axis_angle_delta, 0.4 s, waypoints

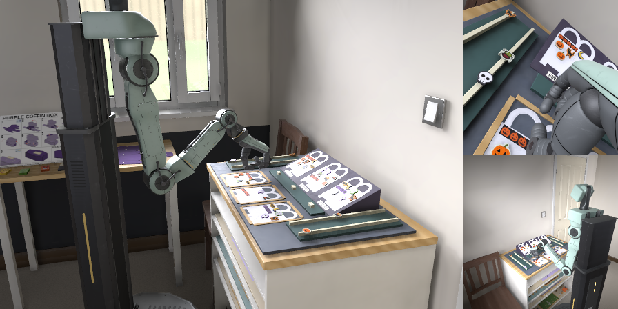R 472 211 36, 1 0 -100, 96 29 1, 8, tips 22 37 130, 24 75 130, 8 52 86, -13 49 79. Base. Camera 495 -1429 619, -7 95 -30, 100 7 -2

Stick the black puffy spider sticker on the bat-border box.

position: 4.4 10.9 1.0; rotation: 0.32 -0.46 0.83 1.9; gripper: 1.4; thumb: 0.0 -0.4 -0.1; index: -0.1 0.4 0.0; middle: -0.1 0.0 0.3; ring: 0.0 0.0 0.0
base: 0.0 0.0 0.0
